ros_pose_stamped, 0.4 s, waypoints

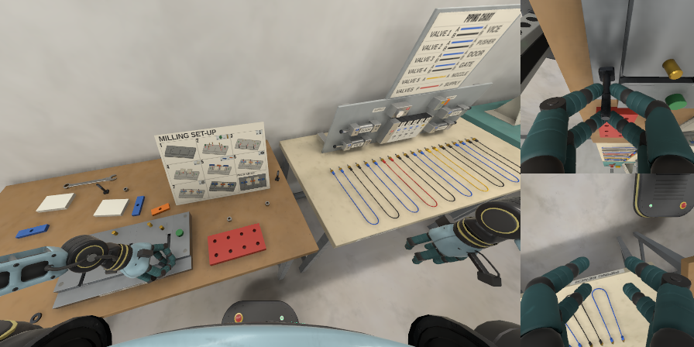R 268 -451 162, 0 0 -100, 0 100 0, 40, tips 19 -28 131, 19 28 131, -19 28 131, -19 -28 131. L 266 293 67, 11 -42 -90, 97 26 0, 5, tips 19 9 131, 19 -11 130, -19 -7 128, -19 6 128. Base. Head 0 50. Camera 128 0 668, 65 0 -76, 0 -100 0
right_pose: {position: {x: 0.2682, y: -0.4505, z: 0.1618}, orientation: {x: -0.001, y: 1.000, z: 0.001, w: 0.001}}
right_gripper: {position: 0.0396}
right_thumb: {thumb_x: 0.0186, thumb_y: -0.0280, thumb_z: 0.1313}
right_index: {index_x: 0.0186, index_y: 0.0278, index_z: 0.1313}
right_middle: {middle_x: -0.0186, middle_y: 0.0278, middle_z: 0.1313}
right_ring: {ring_x: -0.0186, ring_y: -0.0278, ring_z: 0.1313}
left_pose: {position: {x: 0.2663, y: 0.2927, z: 0.0665}, orientation: {x: 0.594, y: 0.773, z: -0.137, w: 0.176}}
left_gripper: {position: 0.0047}
left_thumb: {thumb_x: 0.0187, thumb_y: 0.0095, thumb_z: 0.1306}
left_index: {index_x: 0.0186, index_y: -0.0115, index_z: 0.1304}
left_middle: {middle_x: -0.0186, middle_y: -0.0066, middle_z: 0.1281}
left_ring: {ring_x: -0.0186, ring_y: 0.0059, ring_z: 0.1280}
base: {forward: 0.0000, left: 0.0000, turn_left: 0.000}
head: {pan: -0.001, tilt: 0.868}

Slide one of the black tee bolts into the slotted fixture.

right_pose: {position: {x: 0.2685, y: -0.4504, z: 0.1619}, orientation: {x: -0.001, y: 1.000, z: 0.001, w: 0.001}}
right_gripper: {position: 0.0397}
right_thumb: {thumb_x: 0.0186, thumb_y: -0.0282, thumb_z: 0.1313}
right_index: {index_x: 0.0186, index_y: 0.0282, index_z: 0.1314}
right_middle: {middle_x: -0.0186, middle_y: 0.0282, middle_z: 0.1314}
right_ring: {ring_x: -0.0186, ring_y: -0.0282, ring_z: 0.1314}
left_pose: {position: {x: 0.2680, y: 0.2927, z: 0.0662}, orientation: {x: 0.594, y: 0.773, z: -0.136, w: 0.176}}
left_gripper: {position: 0.0000}
left_thumb: {thumb_x: 0.0187, thumb_y: 0.0030, thumb_z: 0.1281}
left_index: {index_x: 0.0186, index_y: 0.0003, index_z: 0.1255}
left_middle: {middle_x: -0.0186, middle_y: -0.0009, middle_z: 0.1255}
left_ring: {ring_x: -0.0186, ring_y: 0.0005, ring_z: 0.1255}
